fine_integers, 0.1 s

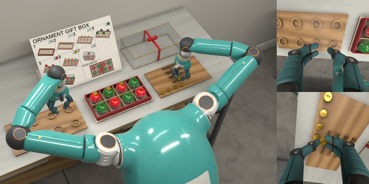R 400 -328 67, 2 0 -100, 94 34 2, 11, tips 0 -16 145, 12 13 146, -12 13 147. L 430 300 132, 1 4 -100, 0 -100 -4, 23, tips 0 21 145, 12 -19 146, -12 -19 147. Base. Camera -585 524 1543, 53 -33 -79, -47 -88 5
39965,-32813,6688,17924,25638,165,1131,0,-1562,14535,1152,1270,14603,-1151,1289,14651,43037,30041,13217,-31037,8,-102,2250,0,2056,14543,1152,-1909,14635,-1152,-1899,14651,0,0,0

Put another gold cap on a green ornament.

41261,-29864,7622,15780,27070,291,0,0,-554,14112,1151,658,14381,-1151,614,14412,43016,30049,13242,-31045,8,-104,2247,0,2066,14541,1152,-1892,14636,-1151,-1939,14654,-13,13,-1
